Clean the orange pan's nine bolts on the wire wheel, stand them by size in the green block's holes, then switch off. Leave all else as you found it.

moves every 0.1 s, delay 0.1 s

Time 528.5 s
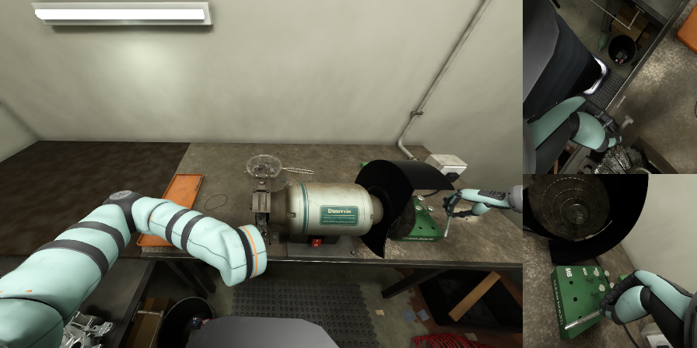C543 R639605319500600503451498587000t512535603i517541604m503550607e632583232 L495611303514548587507412547003t513469604i518453605m503453606e427583303 E502540

hold
hold
hold
hold
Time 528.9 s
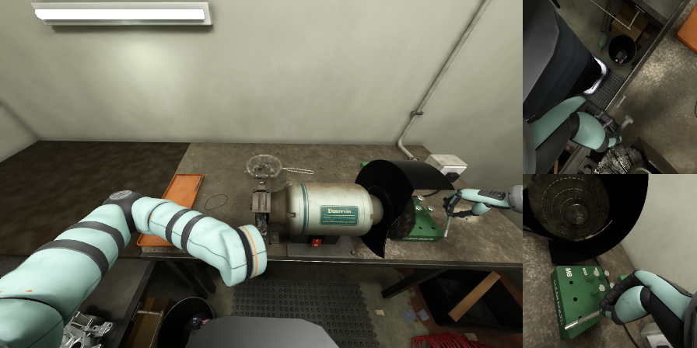C543 R639605319500600503451498587000t512535603i517541604m503550607e632583232 L495611303514548587507412547003t513469604i518453605m503453606e427583303 E502540

hold
hold
L499500501
L499499502
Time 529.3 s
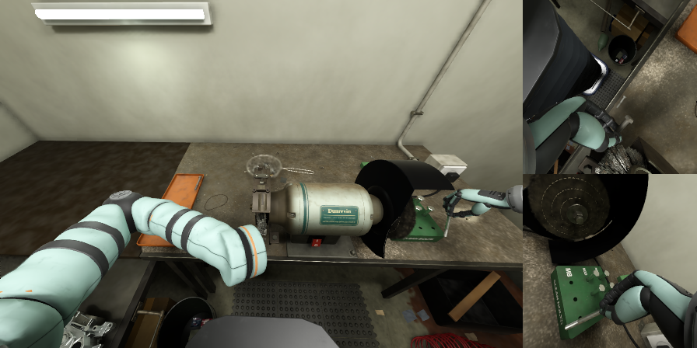C543 R639605319500600503451498587000t512535603i517541604m503550607e632583232 L495611303514548587507412547003t513469604i518453605m503453606e427583303 E502540

L499499503
L499499504
L500499503
hold
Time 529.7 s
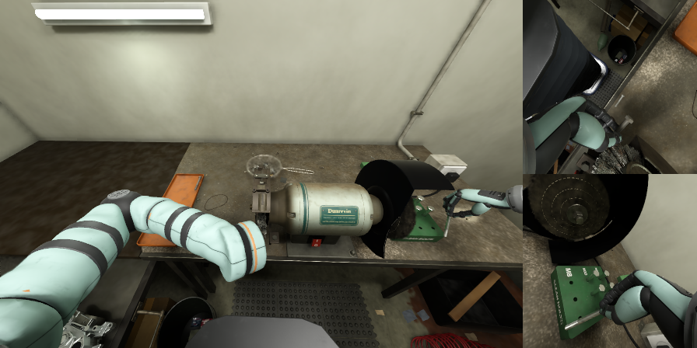C543 R639605319500600503451498587000t512535603i517541604m503550607e632583232 L494610305514548587507412547003t513469604i518453605m503452606e427582303 E502540

Li500508497m501506497
hold
hold
hold
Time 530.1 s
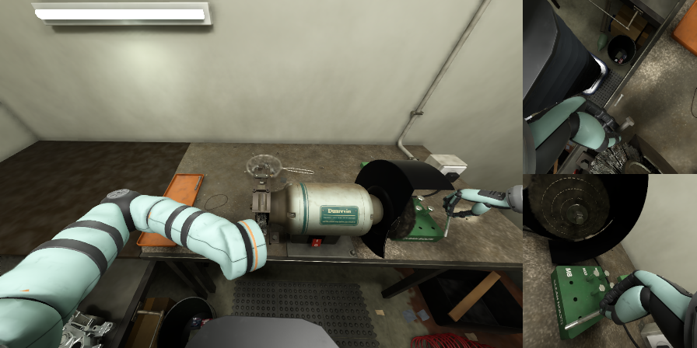C543 R639605319500600503451498587000t512535603i517541604m503550607e632583232 L494610305514548587507412547004t512468604i519454605m503451606e427582303 E502540

hold
hold
hold
hold
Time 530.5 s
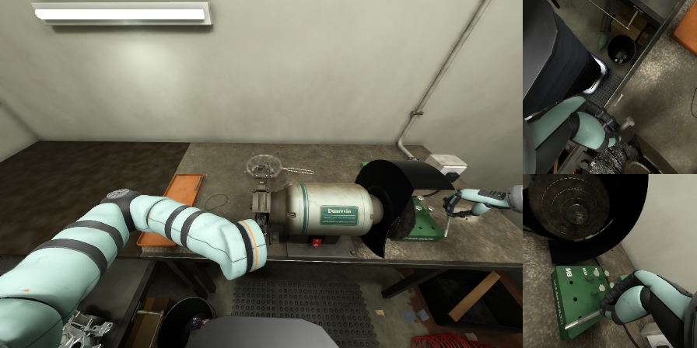C543 R639605319501600503451498587000t512535603i517541604m503550607e632583232 L494610305514548587507412547004t512468604i519454605m504451606e427582303 E502540

hold
hold
hold
Lt504489496m500507496
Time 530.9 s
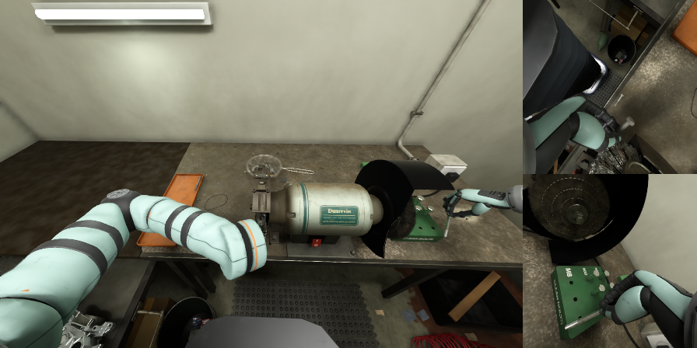C543 R639605319500600503451498587000t512535603i517541604m503550607e632583232 L494610305514548587507412547004t512468604i519454605m504451606e427582303 E502540

hold
hold
hold
hold
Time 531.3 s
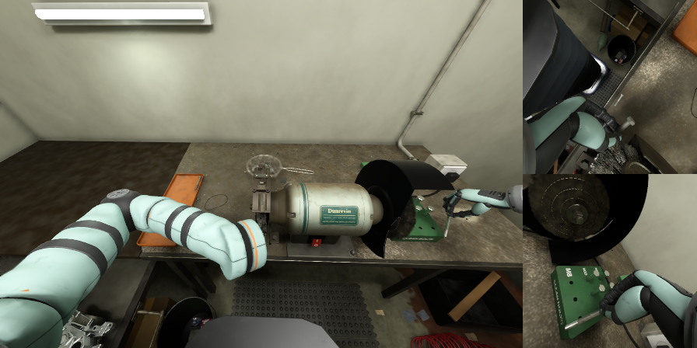C543 R639605319500600503451498587000t512535603i517541604m503550607e632583232 L494610305514548587507412547004t513468604i519454605m503452605e427582303 E502540

hold
hold
hold
hold
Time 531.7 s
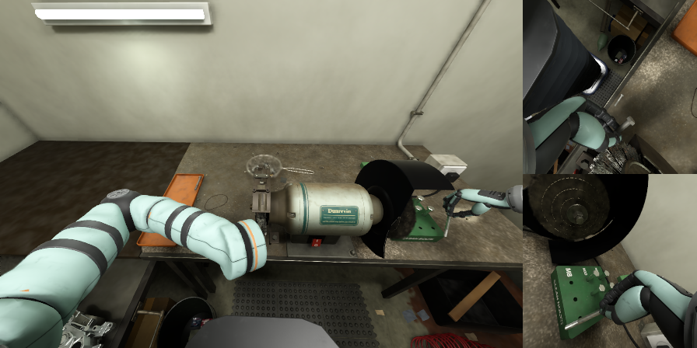C543 R639605319501600503451498587000t512535603i517541604m503550607e632583232 L494610305514548587507412547004t513468604i519454605m503452605e427582303 E502540

hold
hold
hold
hold
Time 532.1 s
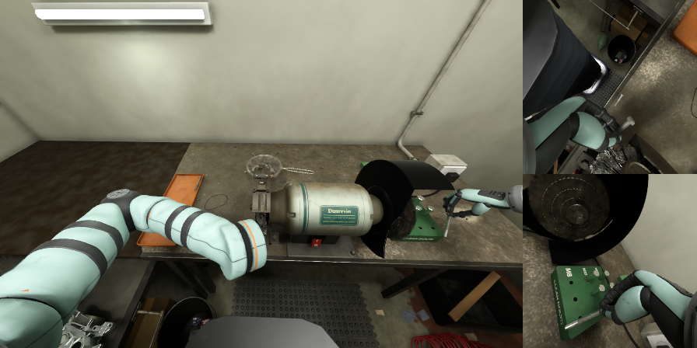C543 R639605319501600503451498587000t512535603i517541604m503550607e632583232 L494610305514548587507412547004t513468604i519454605m503452605e427582303 E502540

hold
hold
hold
hold
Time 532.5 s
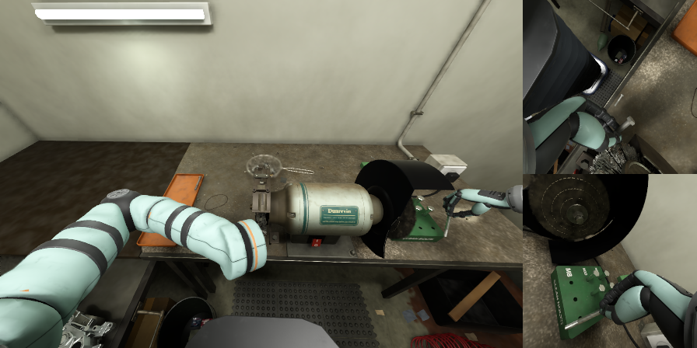C543 R639605319501600503451498587000t512535603i517541604m503550607e632583232 L494610305514548587507412547004t513468604i519454605m503452605e427582303 E502540

hold
hold
hold
hold
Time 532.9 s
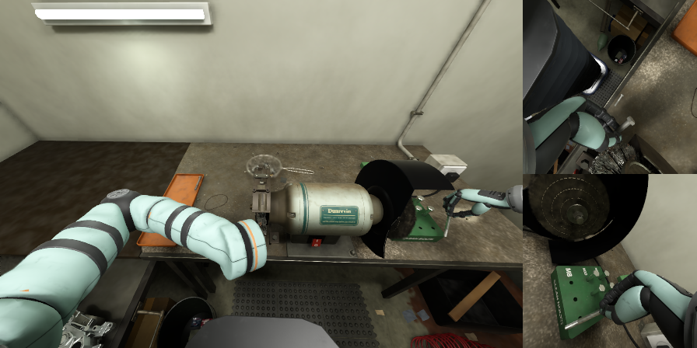C543 R639605319501600503451498587000t512535603i517541604m503550607e632583232 L494610305514548587507412547004t513468604i519454605m503452605e427582303 E502540

hold
hold
hold
hold
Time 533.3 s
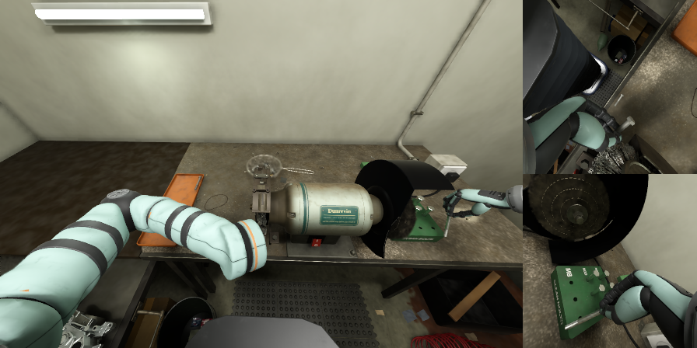C543 R639605319501600503451498587000t512535603i517541604m503550607e632583232 L494610305514548587507412547004t513468604i519454605m503452605e427582303 E502540

hold
hold
hold
hold
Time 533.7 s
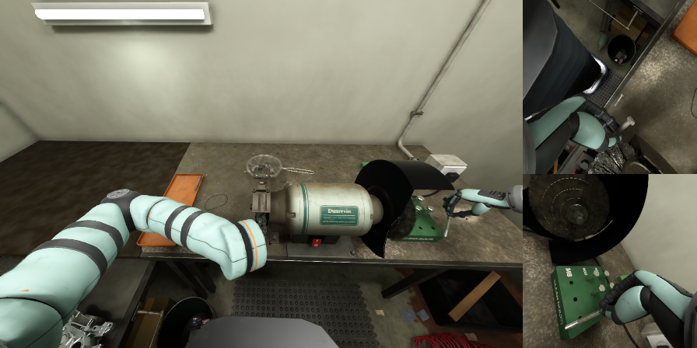C543 R639605319501600503451498587000t512535603i517541604m503550607e632583232 L494610305514548587507412547004t513468604i519454605m503452605e427582303 E502540

hold
hold
hold
hold
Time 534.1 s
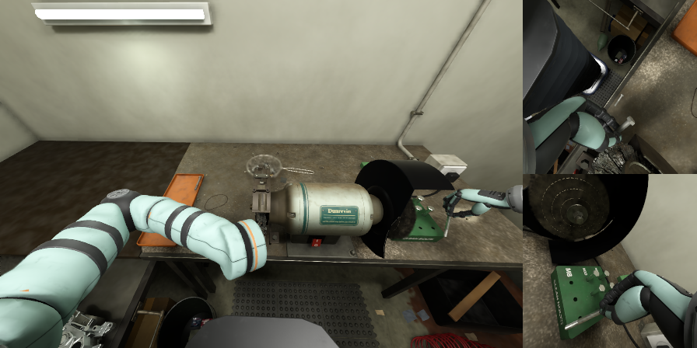C543 R639605319501600503451498587000t512535603i517541604m503550607e632583232 L494610305514548587507412547004t513468604i519454605m503452605e427582303 E502540

hold
hold
hold
hold
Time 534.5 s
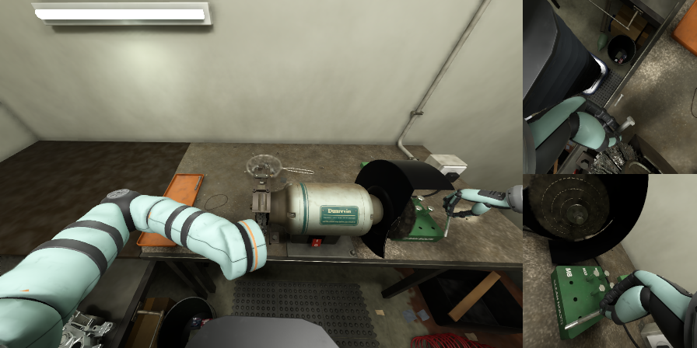C543 R639605319501600503451498587000t512535603i517541604m503550607e632583232 L494610305514548587507412547004t513468604i519454605m503452605e427582303 E502540

hold
hold
hold
hold
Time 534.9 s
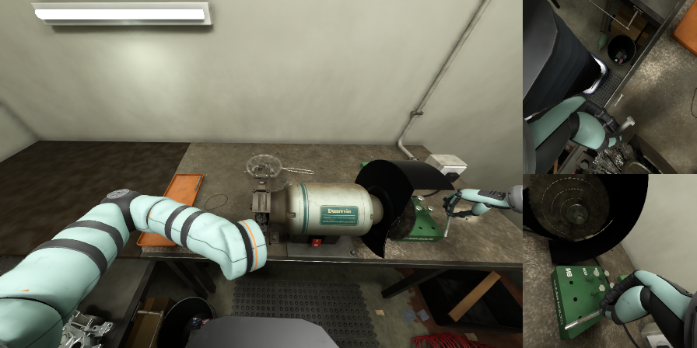C543 R639605319501600503451498587000t512535603i517541604m503550607e632583232 L494610305514548587507412547004t513468604i519454605m503452605e427582303 E502540

hold
hold
hold
hold
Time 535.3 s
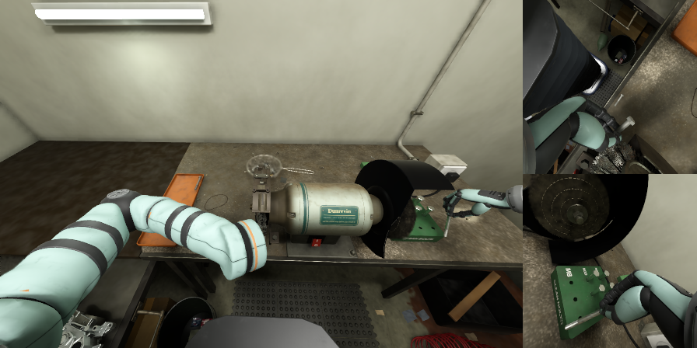C543 R639605319501600503451498587000t512535603i517541604m503550607e632583232 L494610305514548587507412547004t513468604i519454605m503452605e427582303 E502540

hold
hold
hold
hold
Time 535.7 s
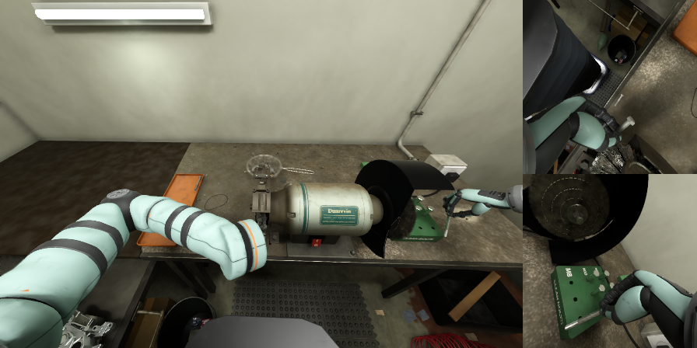C543 R639605319501600503451498587000t512535603i517541604m503550607e632583232 L494610305514548587507412547004t513468604i519454605m503452605e427582303 E502540

hold
hold
hold
hold
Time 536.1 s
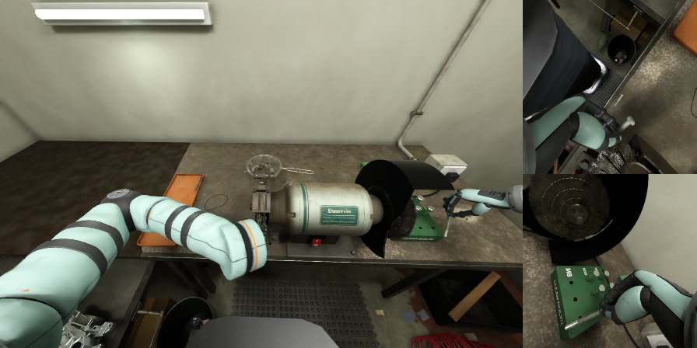C543 R639605319501600503451498587000t512535603i517541604m503550607e632583232 L494610305514548587507412547004t513468604i519454605m503452605e427582303 E502540

hold
hold
hold
hold
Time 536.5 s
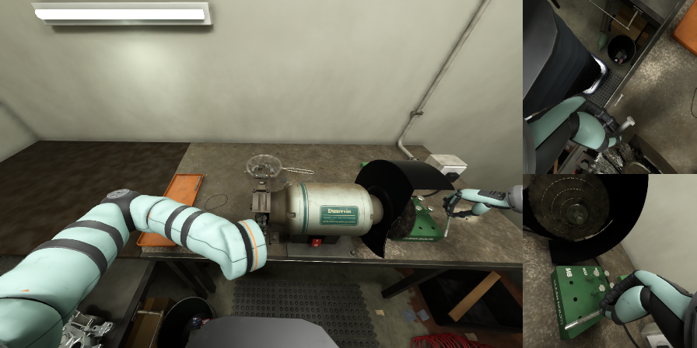C543 R639605319501600503451498587000t512535603i517541604m503550607e632583232 L494610305514548587507412547004t513468604i519454605m503452605e427582303 E502540

hold
hold
hold
hold
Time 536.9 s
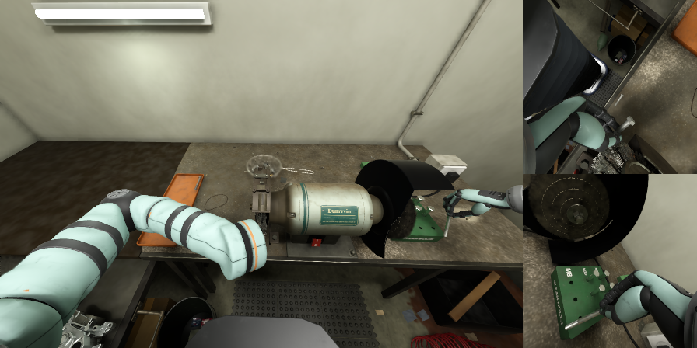C543 R639605319501600503451498587000t512535603i517541604m503550607e632583232 L494610305514548587507412547004t513468604i519454605m503452605e427582303 E502540

hold
hold
hold
hold
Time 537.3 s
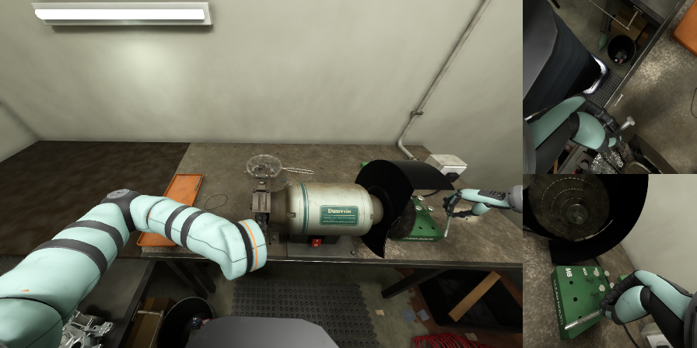C543 R639605319501600503451498587000t512535603i517541604m503550607e632583232 L494610305514548587507412547004t513468604i519454605m503452605e427582303 E502540

hold
hold
hold
hold
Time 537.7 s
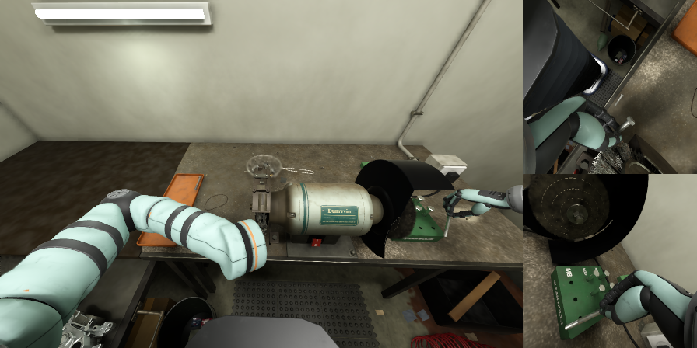C543 R639605319501600503451498587000t512535603i517541604m503550607e632583232 L494610305514548587507412547004t513468604i519454605m503452605e427582303 E502540

Lt504489496i498509496
hold
hold
hold
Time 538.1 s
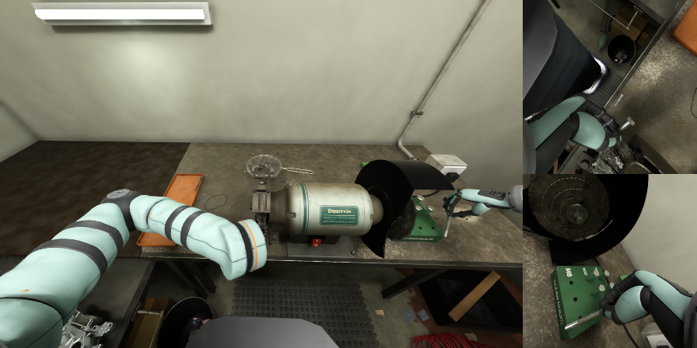C543 R639605319501600503451498587000t512535603i517541604m503550607e632583232 L494610305514548587507412547004t514469604i518454605m503452605e427582303 E502540

hold
hold
hold
hold
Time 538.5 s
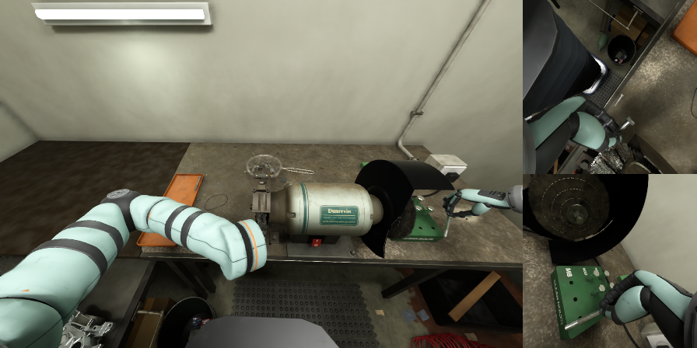C543 R639605319501600503451498587000t512535603i517541604m503550607e632583232 L494610305514548587507412547004t514469604i518454605m503452605e427582303 E502540

hold
hold
hold
hold
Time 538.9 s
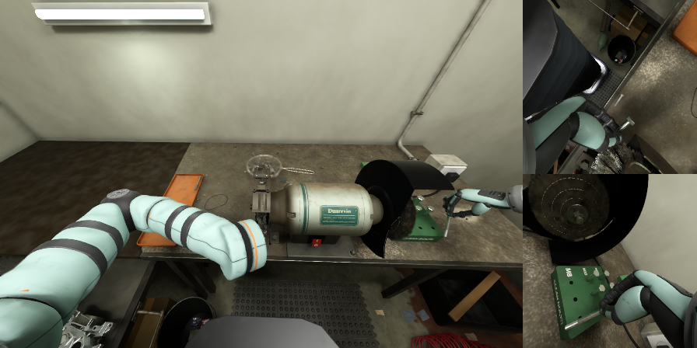C543 R639605319501600503451498587000t512535603i517541604m503550607e632583232 L494610305514548587507412547004t514469604i518454605m503452605e427582303 E502540

hold
hold
hold
Lt503488496
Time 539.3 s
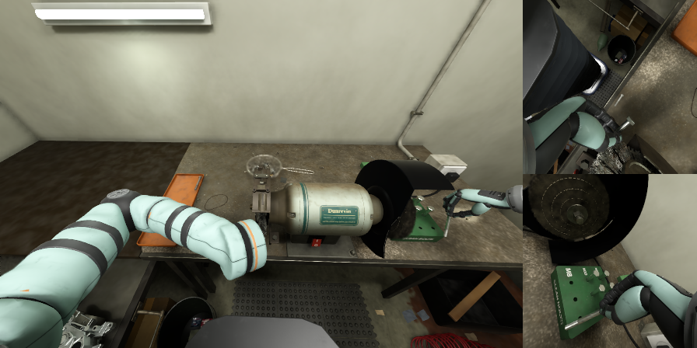C543 R639605319501600503451498587000t512535603i517541604m503550607e632583232 L494610305514548587507412547004t514469604i518454605m503452605e427582303 E502540

hold
hold
hold
hold
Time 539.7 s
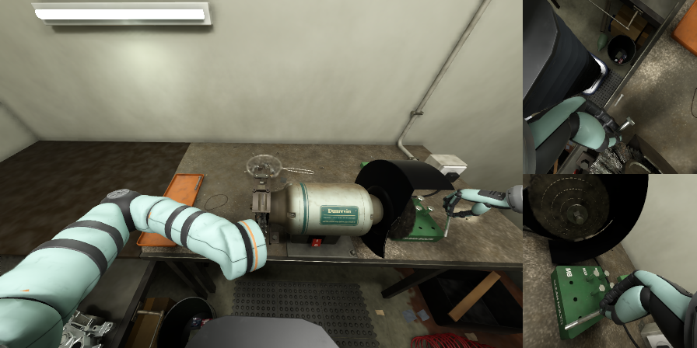C543 R639605319501600503451498587000t512535603i517541604m503550607e632583232 L494610305514548587507412547004t513469604i518454605m503452605e427582303 E502540

hold
hold
hold
hold
